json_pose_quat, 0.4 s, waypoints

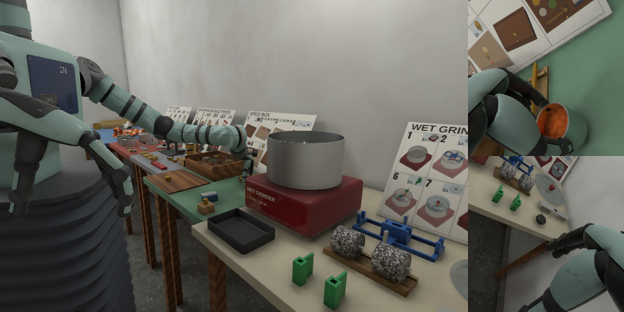R 310 -429 261, 0 0 -100, 100 0 0, 81, tips 13 -10 103, 18 89 104, 3 90 105. L 590 257 42, 0 0 -100, -50 -87 0, 24, tips 13 -13 104, 13 -64 105, 5 -37 59. Base. Camera 445 -671 364, 10 97 -24, 99 -10 -2
{"right": {"position": [0.310, -0.429, 0.261], "rotation": [0.002, -0.707, -0.707, 0.000], "gripper": 0.081, "thumb": [0.013, -0.010, 0.103], "index": [0.018, 0.089, 0.104], "middle": [0.003, 0.090, 0.105]}, "left": {"position": [0.590, 0.257, 0.042], "rotation": [0.001, 0.966, -0.259, -0.002], "gripper": 0.024, "thumb": [0.013, -0.013, 0.104], "index": [0.013, -0.064, 0.105], "middle": [0.005, -0.037, 0.059]}, "base": [0.000, 0.000, 0.000]}

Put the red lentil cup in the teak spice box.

{"right": {"rotation": [0.001, -0.707, -0.707, 0.000]}, "left": {"position": [0.586, 0.266, 0.106], "gripper": 0.009, "thumb": [0.015, -0.035, 0.099], "index": [0.015, -0.043, 0.100], "middle": [0.005, -0.037, 0.056]}}
